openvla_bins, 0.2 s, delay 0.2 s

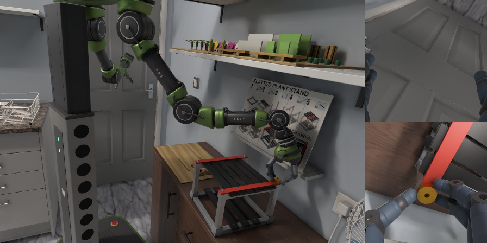R 370 221 890, -16 92 36, -78 -34 53, 21, tips 0 -20 145, 12 18 146, -12 18 146. L -497 -316 1947, -6 68 73, -76 45 -47, 126, tips 0 75 145, 12 -74 147, -12 -74 147. Base. Camera 1471, 8 -94 -32

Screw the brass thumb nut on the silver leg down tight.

128 129 128 121 206 155 4 128 133 126 128 125 127 128 124 127 128 128 128 128 128 128 255 128 128 128 128 128 128 128 128 128 128 128 128
